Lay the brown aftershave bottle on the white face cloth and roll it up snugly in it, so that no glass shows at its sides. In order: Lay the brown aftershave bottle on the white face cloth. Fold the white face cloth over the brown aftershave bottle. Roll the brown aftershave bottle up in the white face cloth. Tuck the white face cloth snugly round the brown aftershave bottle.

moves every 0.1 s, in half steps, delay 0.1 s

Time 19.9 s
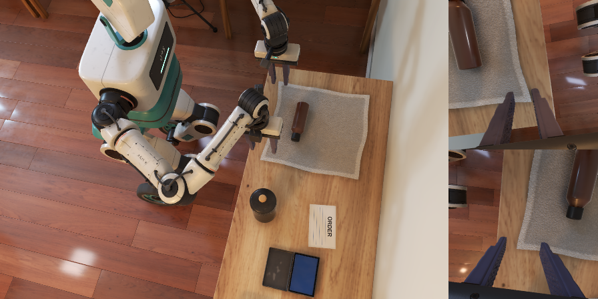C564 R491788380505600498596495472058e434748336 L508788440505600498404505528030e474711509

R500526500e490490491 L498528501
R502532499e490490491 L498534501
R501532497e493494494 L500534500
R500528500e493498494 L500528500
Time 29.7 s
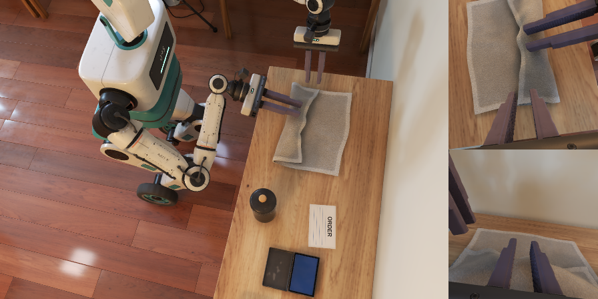C564 R521782408593526472471500404024e434797364 L534779432495594466404505528024e480725504

R512520497e477530518
R528512490e484522520
R548512486e491520525
R564514482e494520533
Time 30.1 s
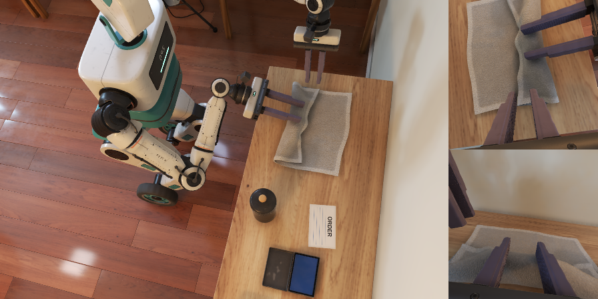C564 R524785407593525472471500404045e430804368 L534779432495594466404505528024e480725504

R569514479e498516536
R569514479e507504527
R569514477e513496521
R570514477e515494524
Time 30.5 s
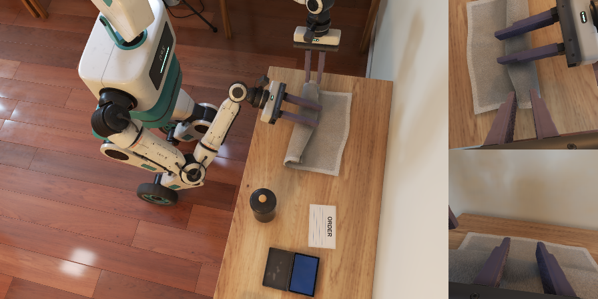C564 R538787403593526472471500404045e430806375 L534779432495594466404505528024e480725504

R571514478e519488520 L494504501
R569514479e523482514 L488512503
R566514481e521486524 L483532505
R560514483e519486524 L477550508
